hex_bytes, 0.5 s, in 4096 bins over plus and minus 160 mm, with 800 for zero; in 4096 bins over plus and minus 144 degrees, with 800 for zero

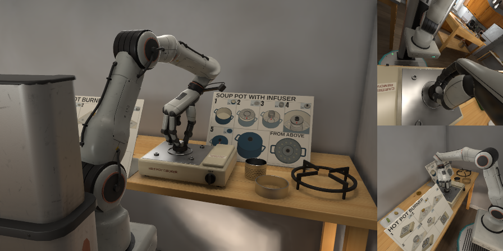R -31 334 1069, -1 100 0, -85 0 -53, 19, tips 22 45 176, 34 84 178, 9 86 177, -14 58 84, -30 58 76. Base. Camera 451, 0 25 97, 100 0 0

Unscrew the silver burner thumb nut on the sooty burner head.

80780A8018038006D3F868008008008008008008008008007F38117E57F980C7E7800800800
